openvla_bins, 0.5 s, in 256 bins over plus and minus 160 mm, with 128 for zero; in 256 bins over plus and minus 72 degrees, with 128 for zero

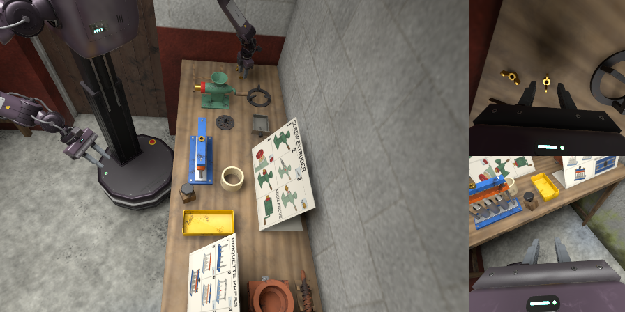R -490 18 1053, 57 64 52, -35 76 -54, 31. L 50 -489 1668, -12 54 83, 47 77 -44, 43. Base. Camera 1162, 12 -54 -83

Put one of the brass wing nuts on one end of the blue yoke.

128 128 128 128 128 128 71 126 139 144 128 128 128 7 128 128 128
